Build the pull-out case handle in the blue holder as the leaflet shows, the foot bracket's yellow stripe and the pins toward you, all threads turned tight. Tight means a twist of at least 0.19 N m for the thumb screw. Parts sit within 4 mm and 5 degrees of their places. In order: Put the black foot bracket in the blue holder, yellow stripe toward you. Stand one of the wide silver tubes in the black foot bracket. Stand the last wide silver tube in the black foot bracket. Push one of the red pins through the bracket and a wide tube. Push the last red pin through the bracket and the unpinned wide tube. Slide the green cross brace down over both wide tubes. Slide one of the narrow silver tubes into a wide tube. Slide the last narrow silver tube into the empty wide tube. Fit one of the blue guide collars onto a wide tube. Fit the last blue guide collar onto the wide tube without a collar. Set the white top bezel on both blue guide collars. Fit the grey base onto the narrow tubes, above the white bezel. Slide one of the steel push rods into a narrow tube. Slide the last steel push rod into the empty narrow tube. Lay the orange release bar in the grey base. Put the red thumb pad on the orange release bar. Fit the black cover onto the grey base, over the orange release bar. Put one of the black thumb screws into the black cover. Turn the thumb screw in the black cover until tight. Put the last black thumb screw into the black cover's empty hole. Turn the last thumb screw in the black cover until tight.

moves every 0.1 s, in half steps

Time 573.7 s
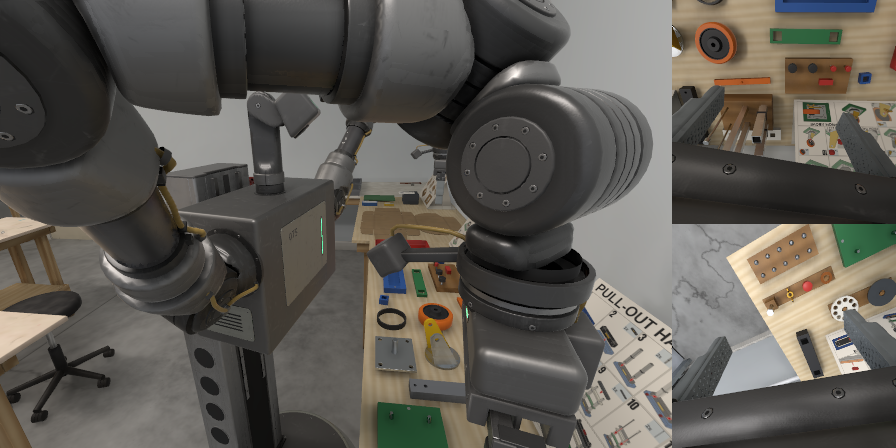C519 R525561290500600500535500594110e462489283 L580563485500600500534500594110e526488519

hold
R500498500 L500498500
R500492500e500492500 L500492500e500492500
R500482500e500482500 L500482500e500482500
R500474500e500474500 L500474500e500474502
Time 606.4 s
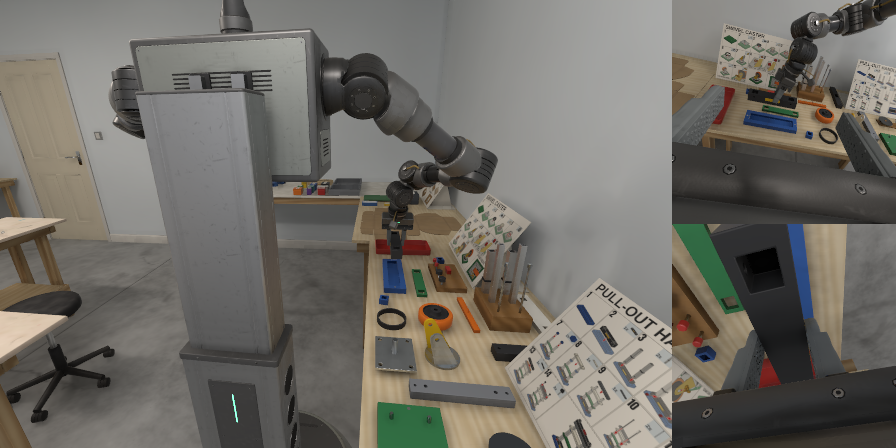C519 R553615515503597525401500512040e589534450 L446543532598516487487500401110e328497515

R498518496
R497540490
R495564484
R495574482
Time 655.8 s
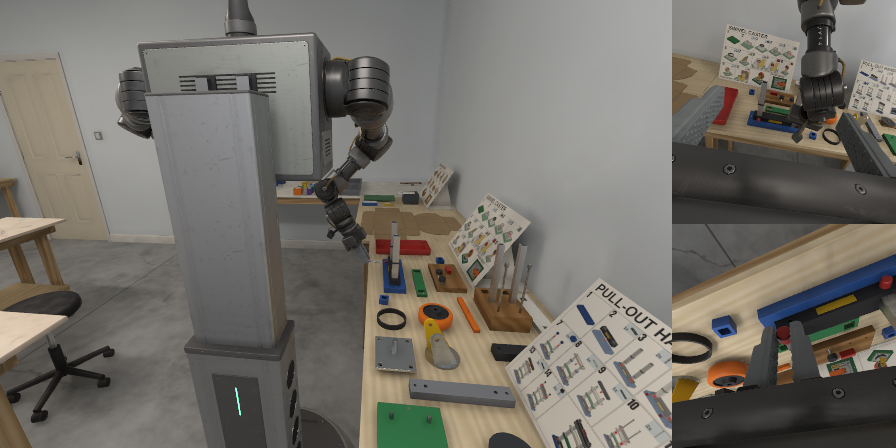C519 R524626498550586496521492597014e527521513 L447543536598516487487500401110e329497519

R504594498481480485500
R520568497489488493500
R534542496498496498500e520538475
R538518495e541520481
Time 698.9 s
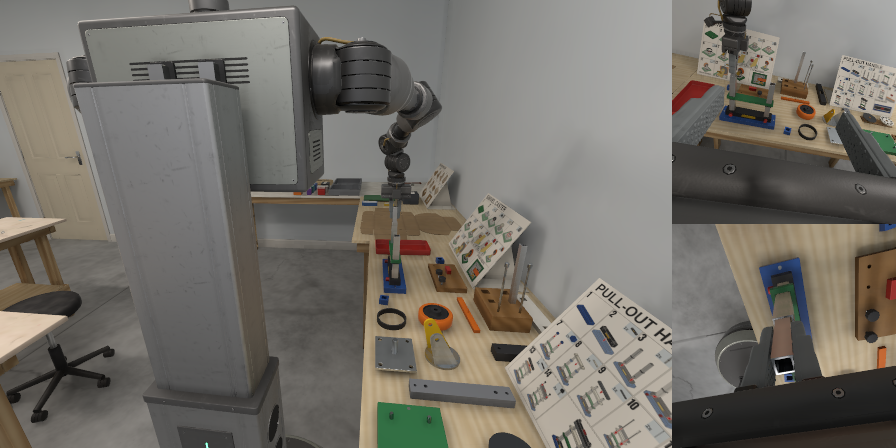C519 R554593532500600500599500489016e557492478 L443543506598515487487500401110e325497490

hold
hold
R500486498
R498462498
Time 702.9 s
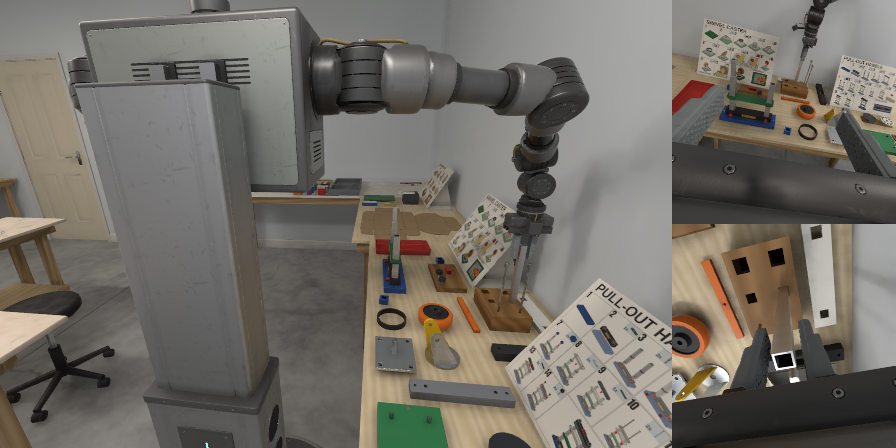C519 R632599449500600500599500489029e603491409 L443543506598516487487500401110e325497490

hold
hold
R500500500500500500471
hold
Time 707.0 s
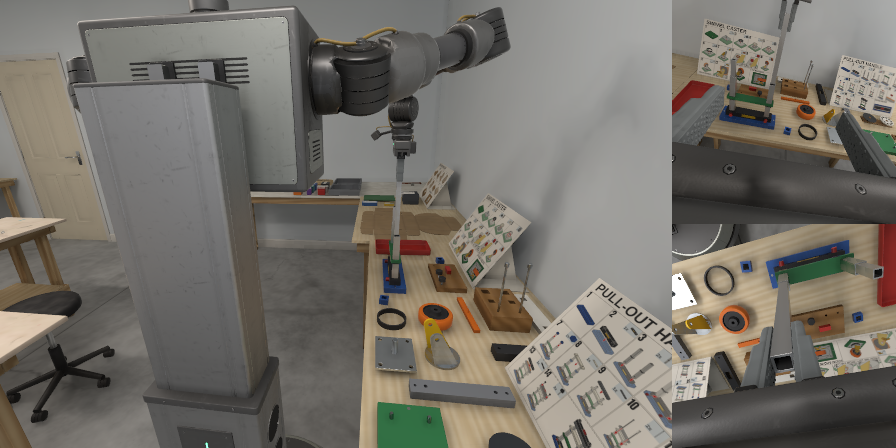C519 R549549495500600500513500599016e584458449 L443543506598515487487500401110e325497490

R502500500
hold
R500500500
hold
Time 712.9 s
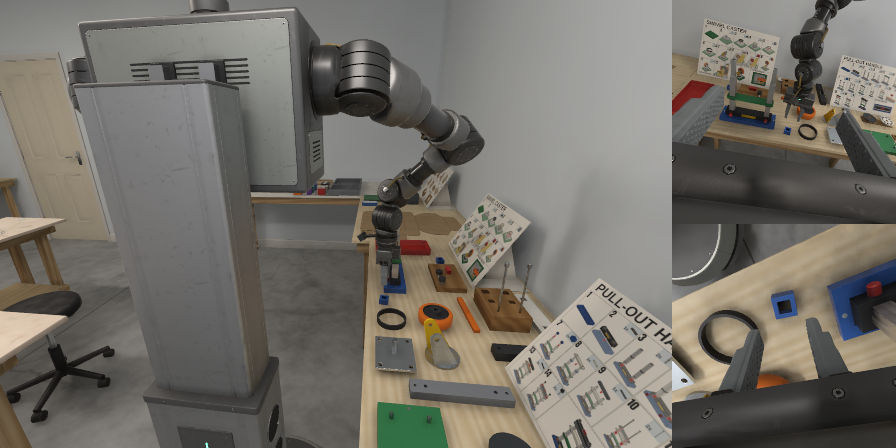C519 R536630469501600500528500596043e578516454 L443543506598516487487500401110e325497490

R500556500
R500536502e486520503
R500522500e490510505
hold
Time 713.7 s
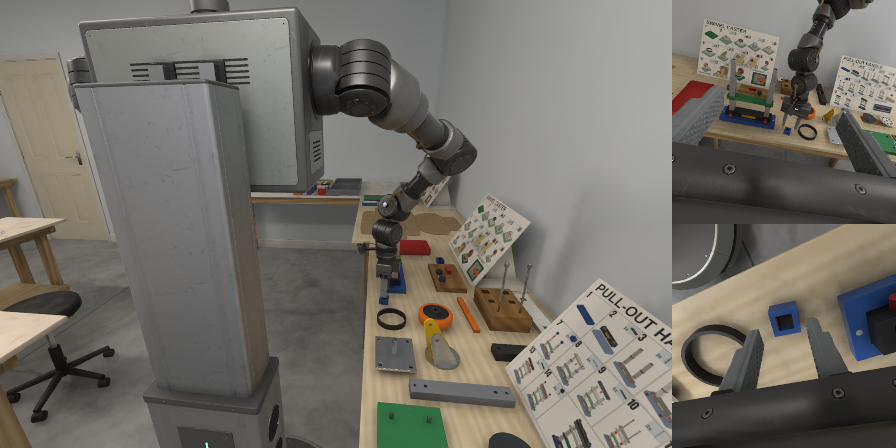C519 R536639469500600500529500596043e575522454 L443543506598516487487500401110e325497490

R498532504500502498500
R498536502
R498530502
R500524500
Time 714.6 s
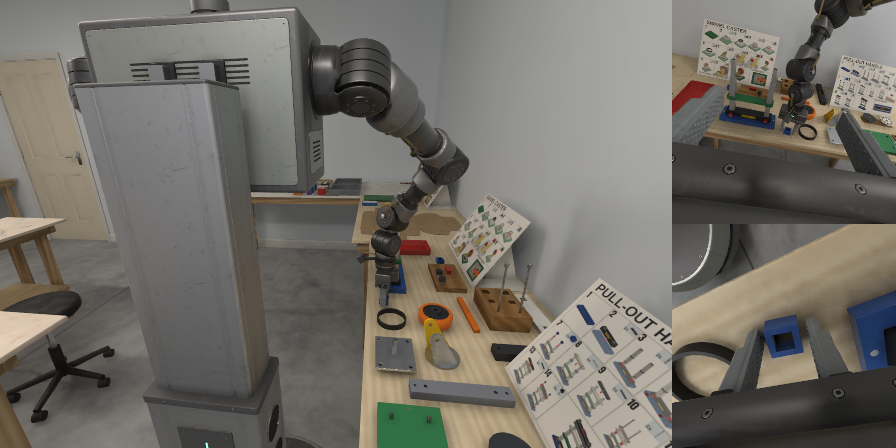C519 R536648470501600500529500596043e570528455 L443543506598516487487500401110e325497490

R500500500500500500460
R500500500500500500460
R500500500500500500464
hold
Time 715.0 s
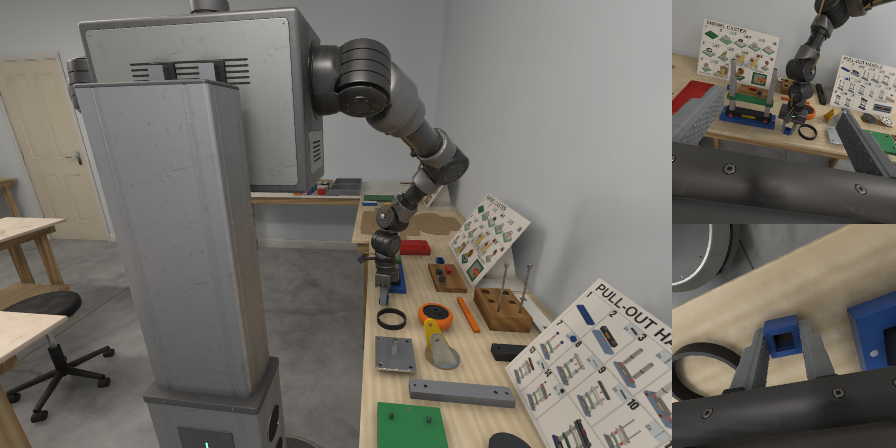C519 R536648470501600500529500596029e570528455 L443543506598515487487500401110e325497490

hold
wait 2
R500476500
R500448500
R500422500500506502500
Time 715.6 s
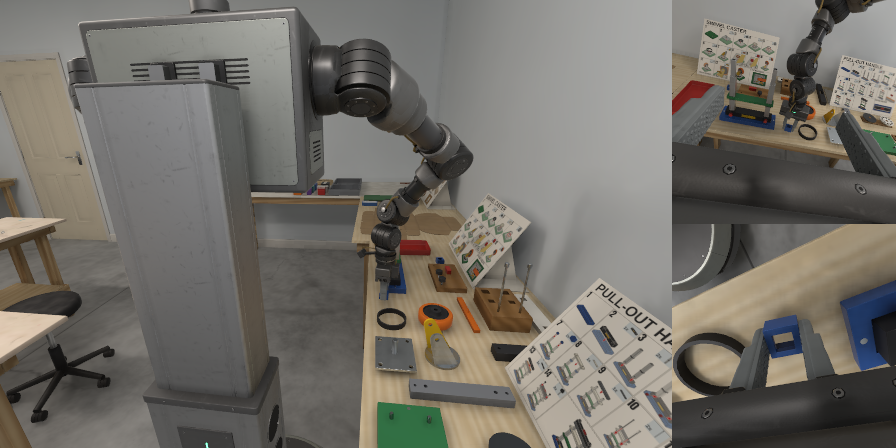C519 R536641470501600500530500595029e573525455 L443543506598515487487500401110e325497490

R500406500500512500500
R500396500500520500500
R500392500500530500500
R500394500498534500500e526434498
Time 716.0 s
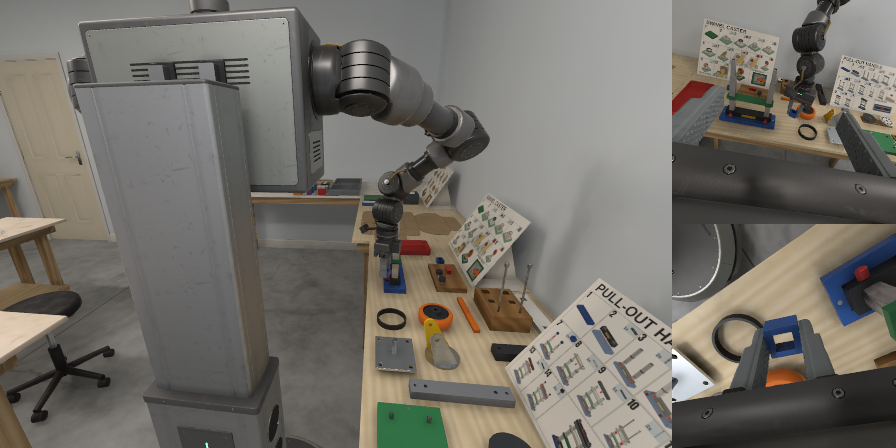C519 R536619470500600501546499589029e581512453 L443543506598515487487500401110e325497490

R500394500498534500500e520430503
R500394500498534500500
R500392498498536498500
R500392498498536498500
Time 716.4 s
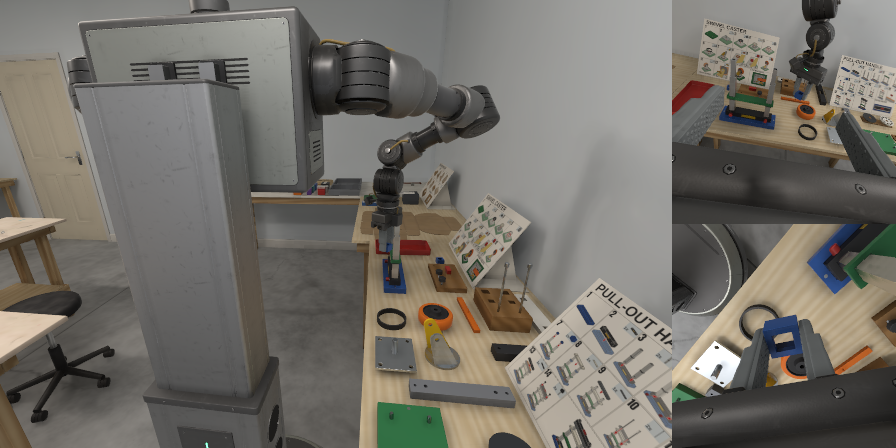C519 R536596470500600500566499575029e585498452 L443543506598515487487500401110e325497490

R500394502498536500500
R503394510498536500500
R506400524498534500500e504428498 Le500500500
R515424551498534498500
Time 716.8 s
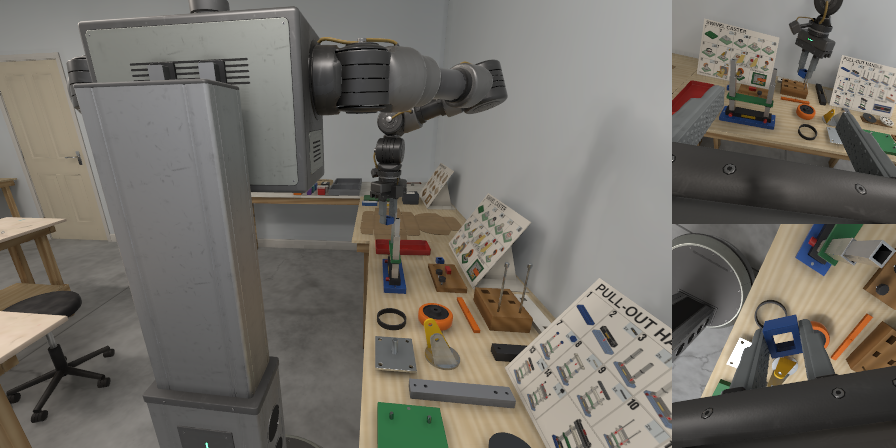C519 R537575473500600500583500556029e588484451 L443543506598515487487500401110e325497490

R523454579498536498500
R526482596500536500500
R531502602502534500500
R531510602502534500500
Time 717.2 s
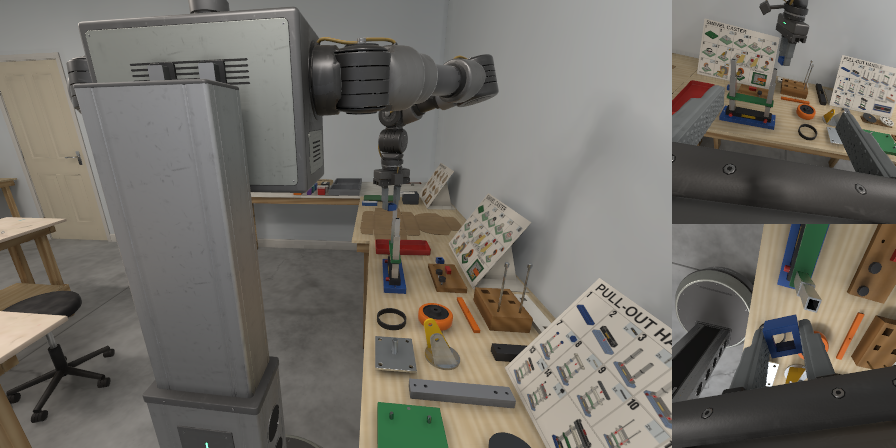C519 R543572493500600499595500532029e584480455 L443543506598516487487500401110e325497490

R531512602500534500500e465502542
R531512602500534498500
R529512602502534498500
R529512602502534498500
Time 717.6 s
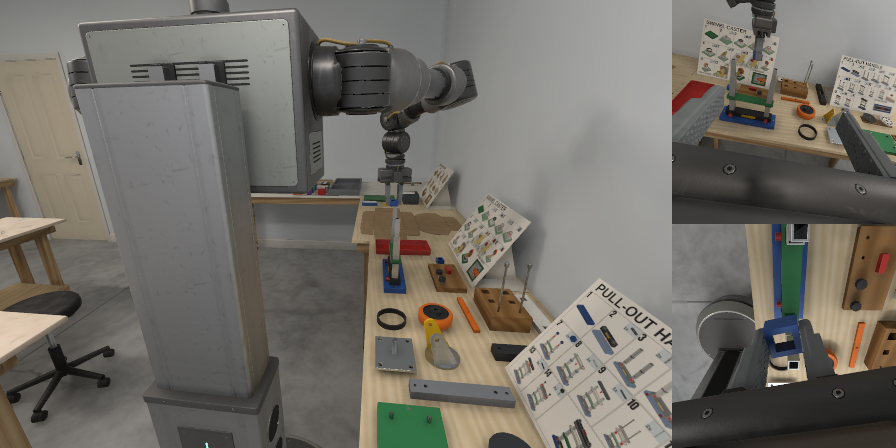C519 R549574515500600499600500508029e576481465 L443543506598515487487500401110e325497490

R531512598502532498500
R526512584502528498500
R520512567502522500500
R511516539502512500500
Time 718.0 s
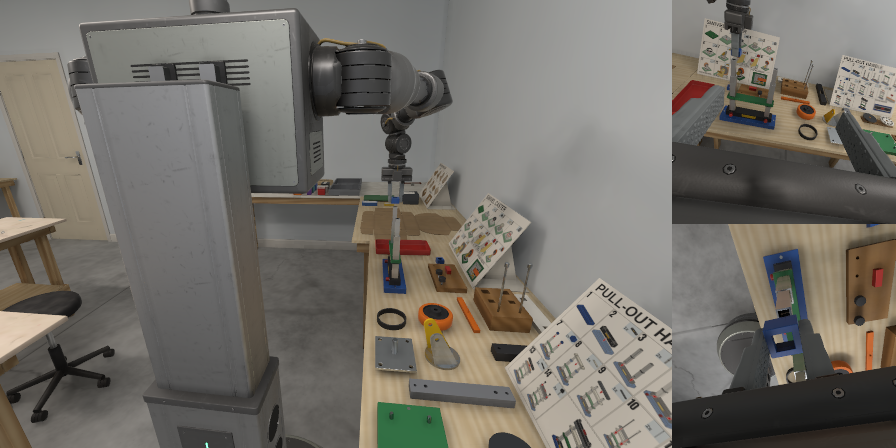C519 R554577531499600499599501489029e563485475 L443543506598516487487500401110e325497490

R505522514502504498500
R502518500
hold
hold
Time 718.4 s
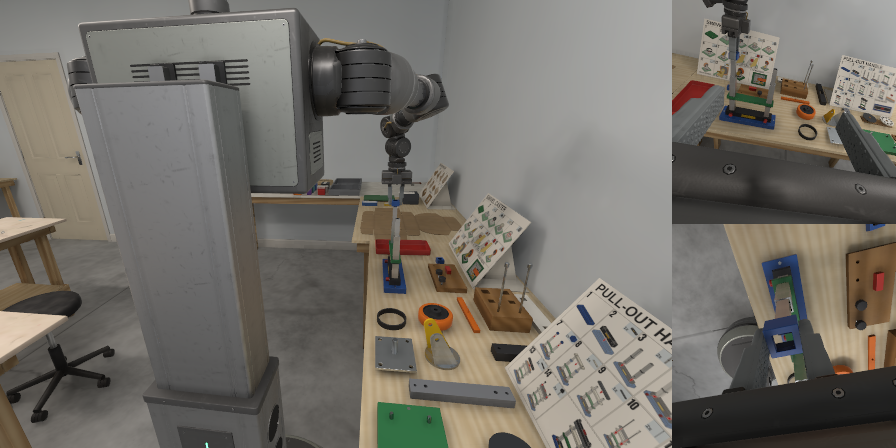C519 R554580532500600500599500488029e561487476 L443543506598516487487500401110e325497490

hold
hold
R500502500498500500500
R500506502
R500510502
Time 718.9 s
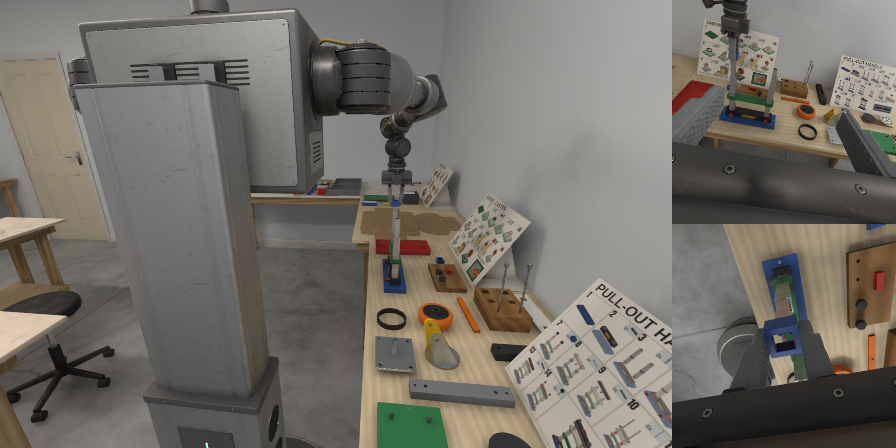C519 R554580532500600499599500488029e560488477 L443543506598515487487500401110e325497490

R500512500
R500512500
R500510500
R500510500
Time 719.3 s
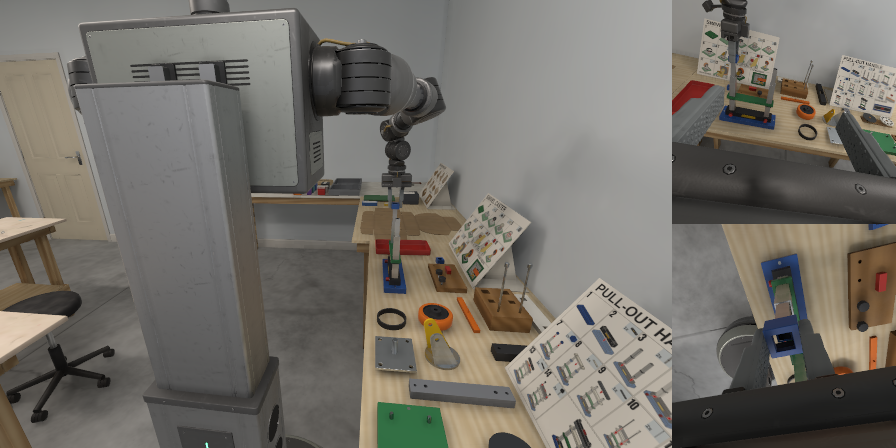C519 R554583532500600499599500488029e560489477 L443543506598516487487500401110e325497490

R500510500
R500512500
R500512500
R500512500
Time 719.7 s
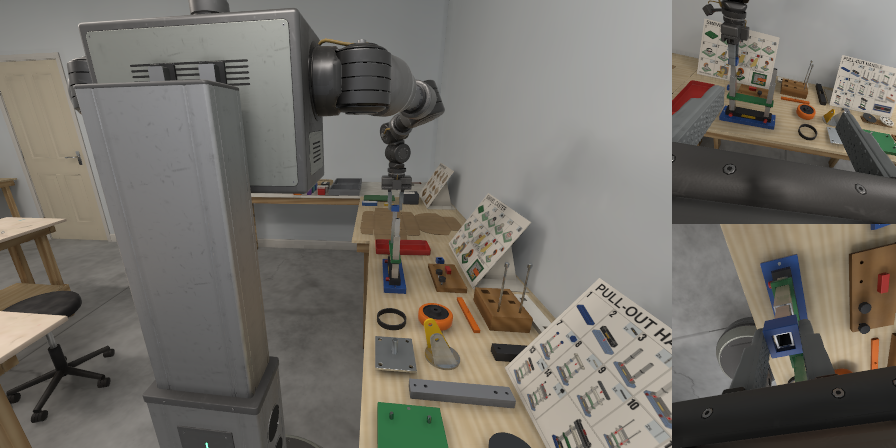C519 R554585532500600499599500488029e559491477 L443543506598516487487500401110e325497490

R500510500
R500510498
R500510498
R500512500
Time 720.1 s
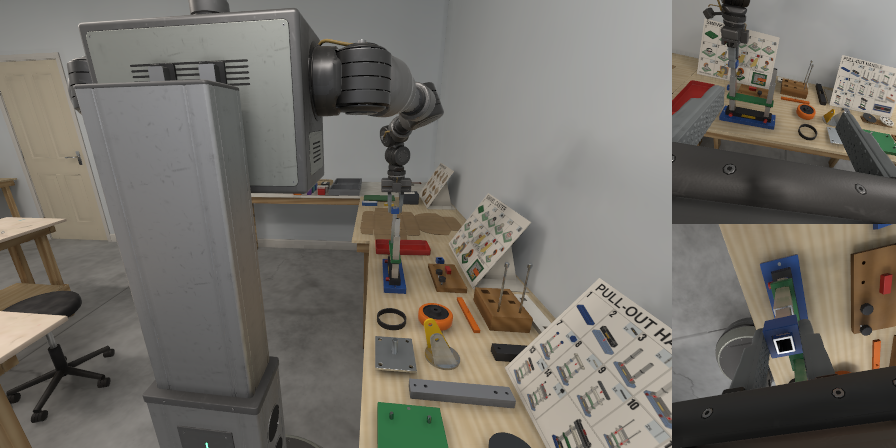C519 R554588532500600499599500488029e559492477 L443543506598515487487500401110e325497490

R500512500
R500512500
R500512500
R500510498
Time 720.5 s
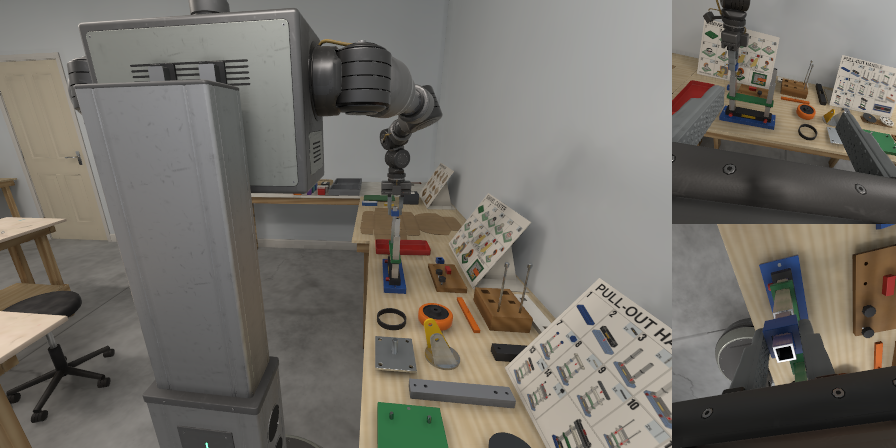C519 R554590532500600499599500488029e558494478 L443543506598516487487500401110e325497490

R500510498
R502510500
R500512500
R500512498
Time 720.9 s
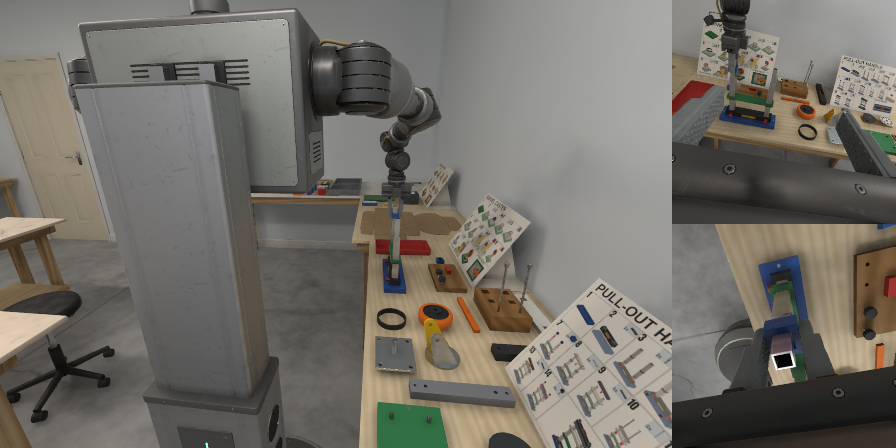C519 R554592532500600499599500488029e557496478 L443543506598516487487500401110e325497490

R500512498
R500512500
R500512500
R500510500
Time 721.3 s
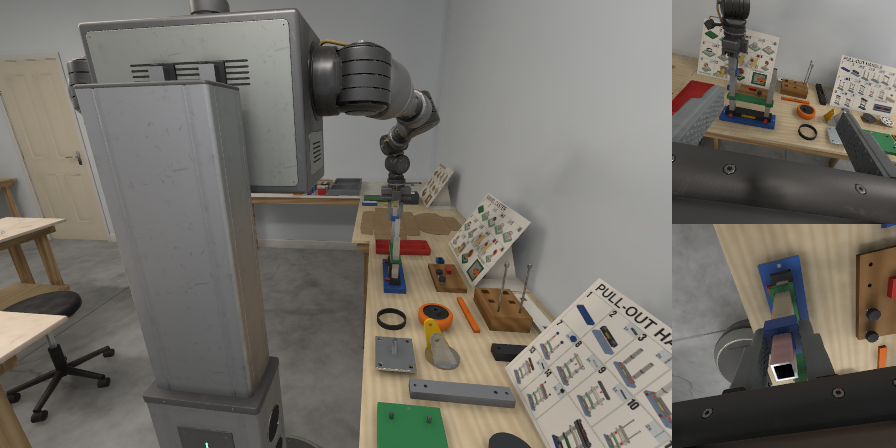C519 R554595532500600499599500488029e557498478 L443543506598516487487500401110e325497490

R500510500
R500512500
R500512498
R500510500
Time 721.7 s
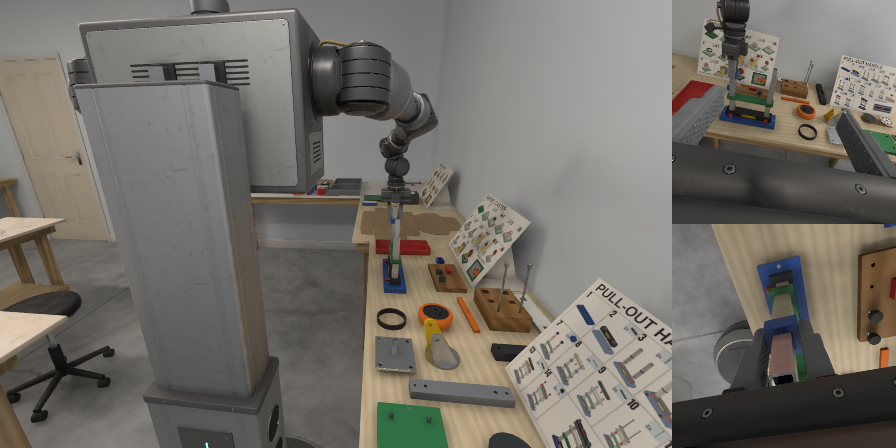C519 R554598532500600499599500488029e556500478 L443543506598516487487500401110e325497490

R500510500
R500510500
R500512500
R500510500
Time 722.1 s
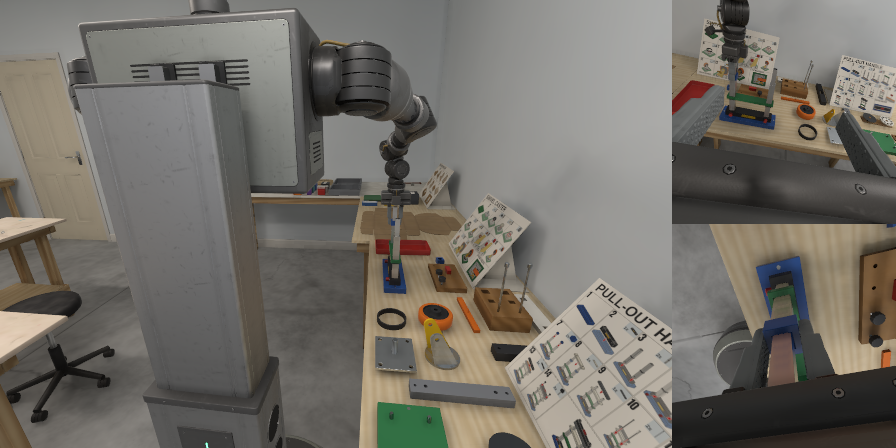C519 R554600532500600499599500488029e555501478 L443543506598516487487500401110e325497490

hold
hold
R500504500500500500511
hold
hold
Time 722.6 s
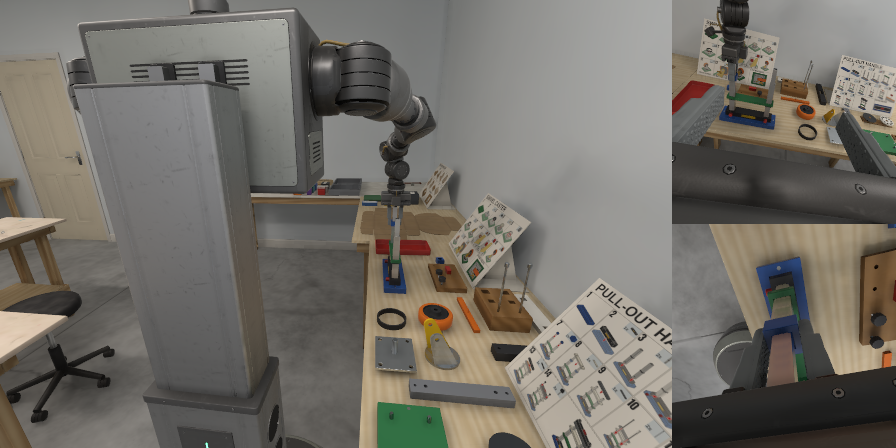C519 R554600532500600499599500488033e554502478 L443543506598515487487500401110e325497490

hold
R500490500
R500468498
R499450488
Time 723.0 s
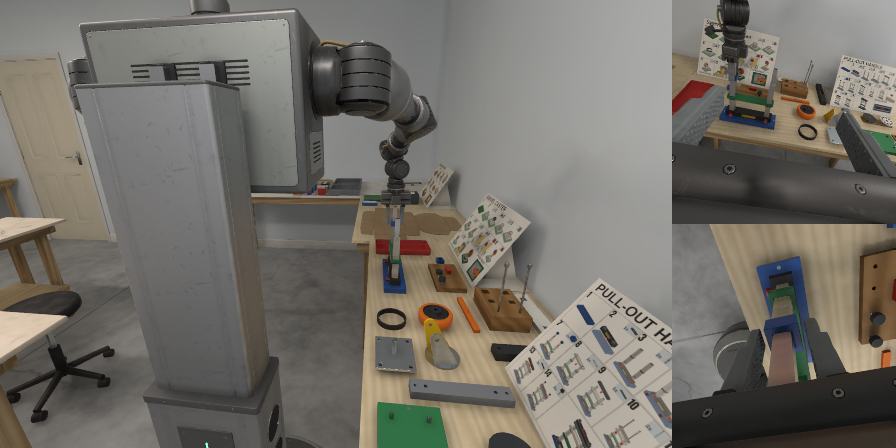C519 R554598532500600499599500488040e556500478 L443543506598515487487500401110e325497490

R496448464500498500500
R496464436500496500503
R500492414500494502500e578478443
R520514408
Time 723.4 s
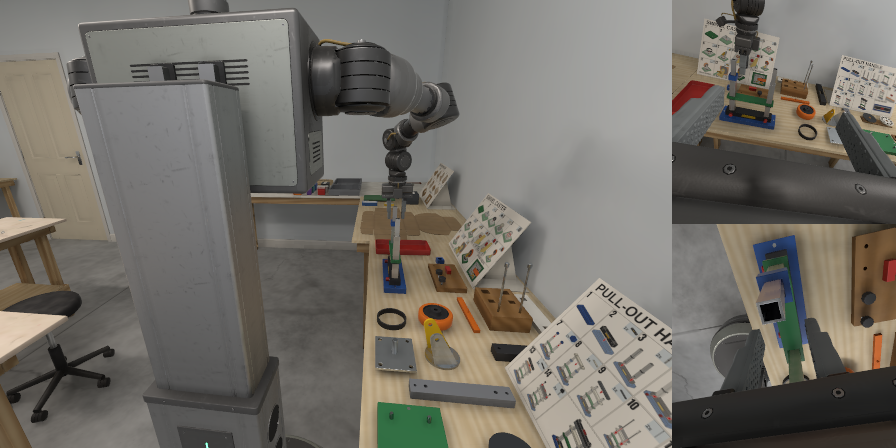C519 R554591520500600500600499491044e570493469 L443543506598515487487500401110e325497490

R553518424500496500500
R581520451500496500500
R594528470500494500500
R585546484
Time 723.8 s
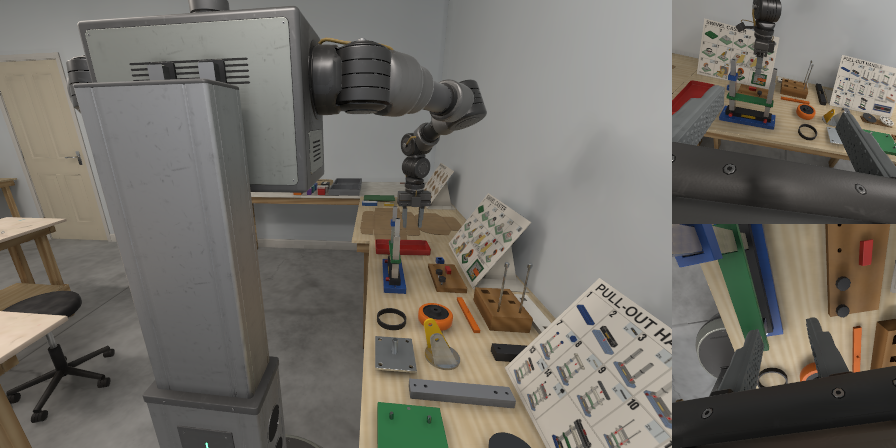C519 R569596509500600500600500494043e581494458 L443543506598516487487500401110e325497490

R560572492500496500500
R532586496500496500500
R512584499500496500500
R502568502
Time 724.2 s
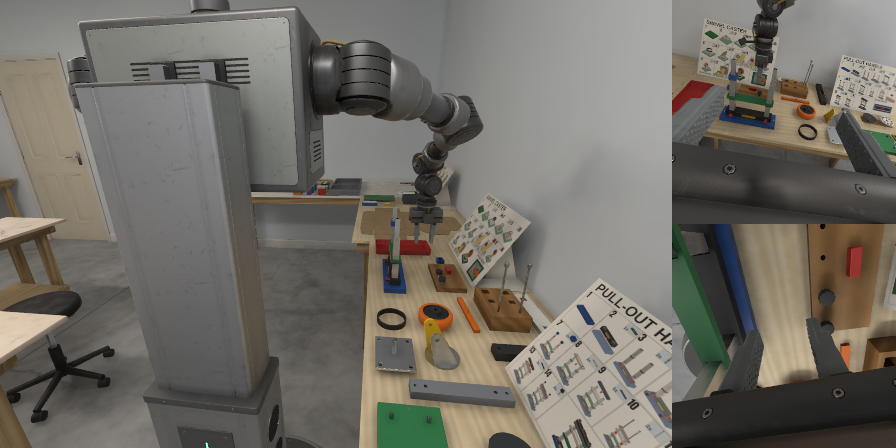C519 R577612507500600499600500497043e578504459 L443543506598516487487500401110e325497490

R500546500
R500528498
hold
R500504500
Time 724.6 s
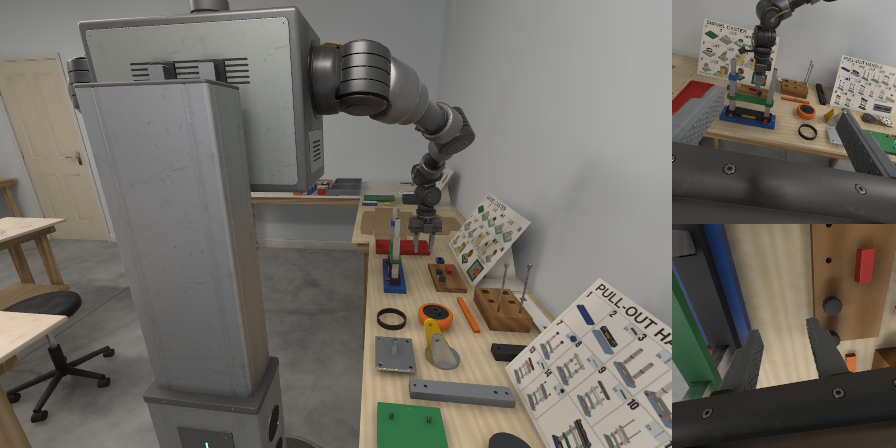C519 R577619507500600499600500498043e575509460 L443543506598516487487500401110e325497490

hold
hold
B502500500
B509500500
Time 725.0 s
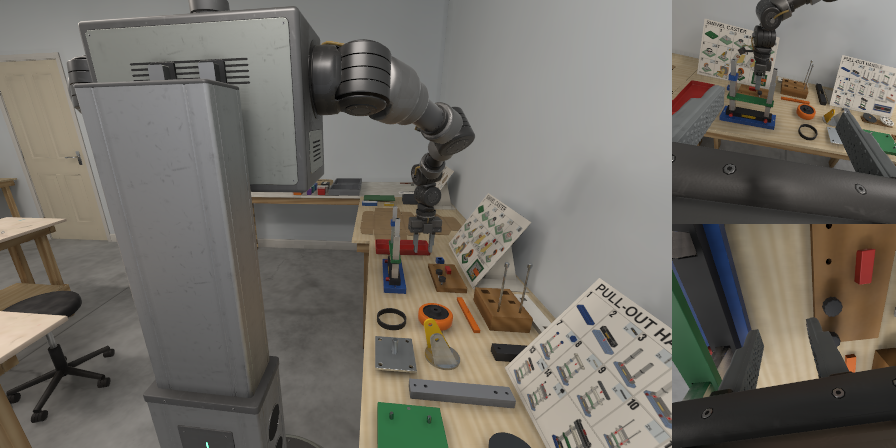C519 R577619508500600500600500497043e575510461 L443542507598515487487500401110e325497490

B522500501
R500502504 B535500502
B546500503
B553500504
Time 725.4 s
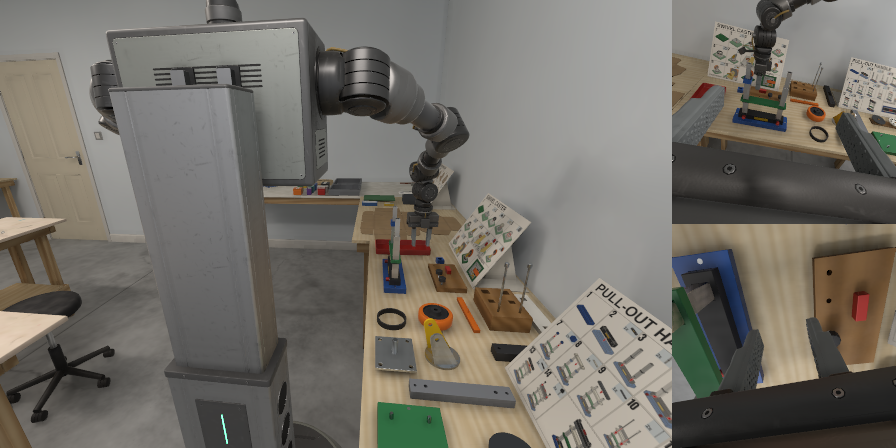C519 R579619525500600500600500498043e577509475 L445542523598516488488500401110e327497503

B559500504
B562500504
B562500504
B556500504
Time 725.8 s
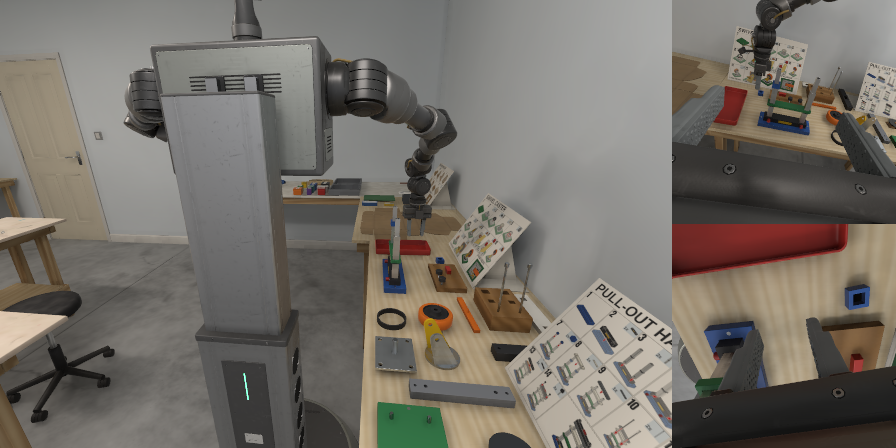C519 R581619552500600500600500499043e579509502 L447543549598516489489500401110e329497528

B550500503
B540500502
B530500502
B517500501
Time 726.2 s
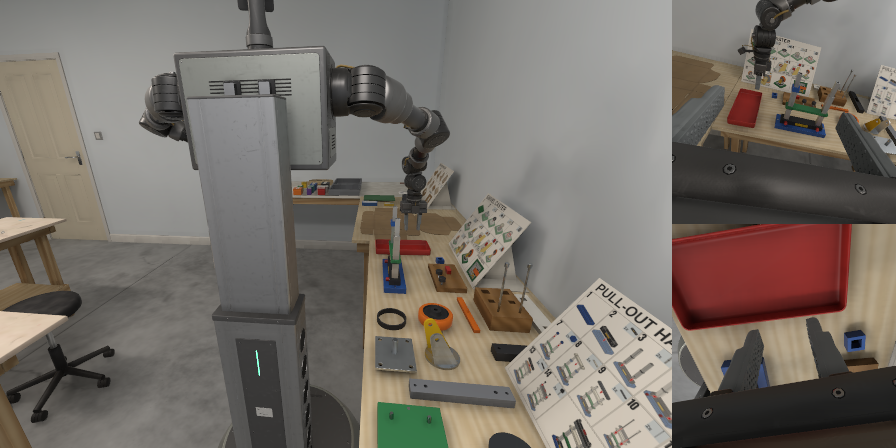C519 R582620570500600499600500500043e580509521 L448543566598516489489500401110e330497545

hold
hold
hold
hold
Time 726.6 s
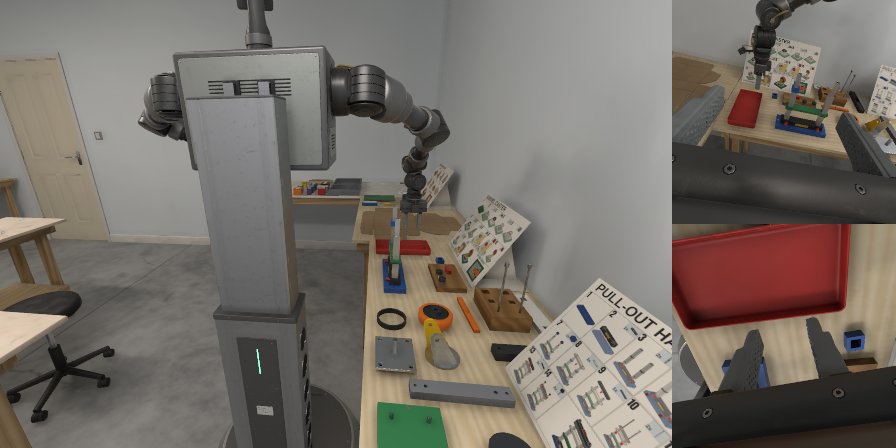C519 R582619569500600500600500500043e581509522 L448542564598516489489500401110e330497546

hold
hold
hold
hold
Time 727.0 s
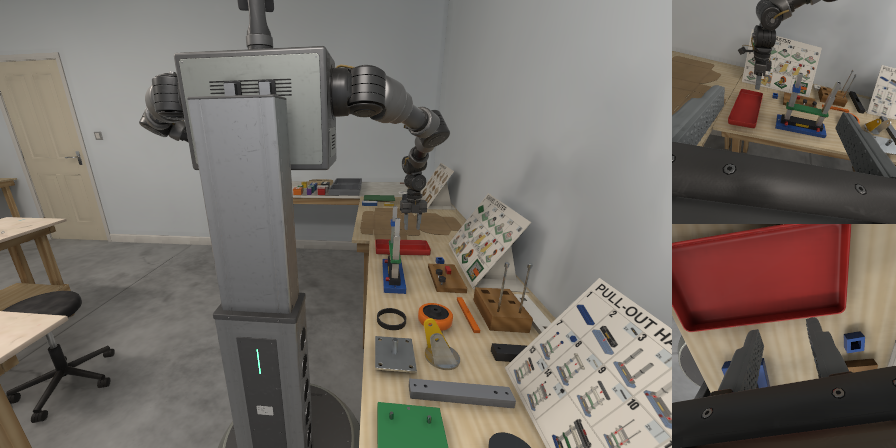C519 R582619569500600500600500500043e581509522 L448543565598515489489500401110e330497546

R515500481
R534504464
R554508444500502500500
R566510431
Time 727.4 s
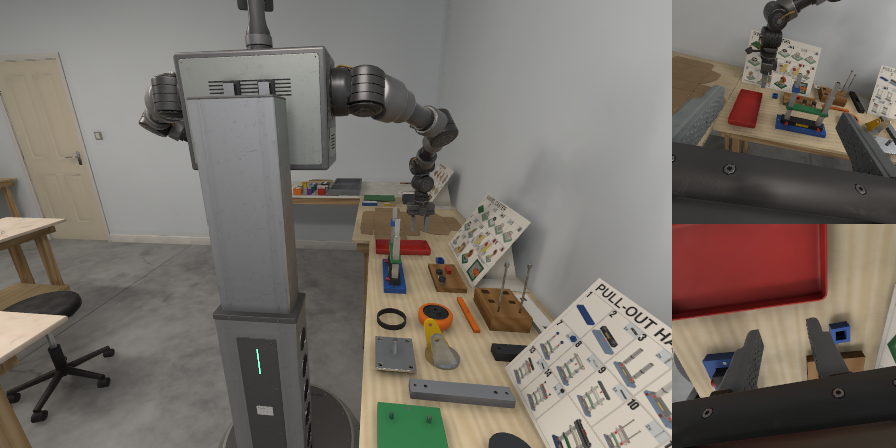C519 R590620561500600500600500499043e586509517 L448543565598515489489500401110e330497546

R573512423
R573516421
R565532427502502500500
R556550440
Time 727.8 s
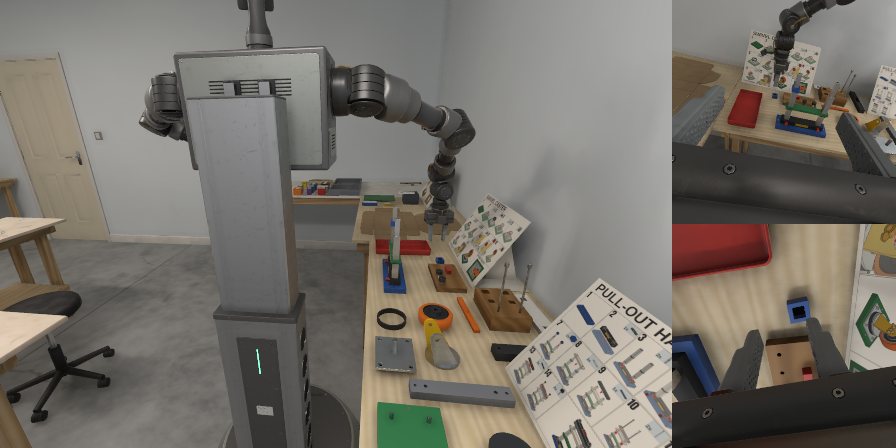C519 R605626545500600500600500498043e594510505 L448543565598516489489500401110e330497546

R534562466
R511564489
R500552500
R498534500
